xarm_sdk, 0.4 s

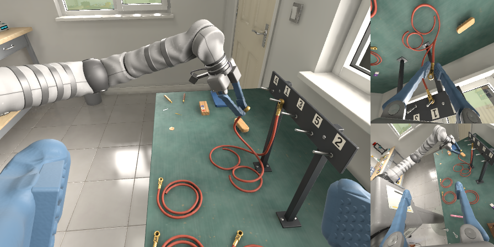R 288 -202 1293, 29 80 -53, 83 -49 -28, 124. L 716 121 1014, 43 -27 -86, 87 39 30, 10. Camera 247 -234 1373, 46 66 -59, 81 -58 -1
right.set_servo_cartesian([287.8, -202.3, 1292.8, -151.7, -53.1, 36.3])
right.set_gripper_position(850)
left.set_servo_cartesian([715.9, 121.2, 1014.1, 160.6, 23.7, 106.4])
left.set_gripper_position(68)

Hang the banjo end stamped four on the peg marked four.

left.set_servo_cartesian([717.1, 131.7, 1054.8, 176.1, 30.4, 142.3])
left.set_gripper_position(0)
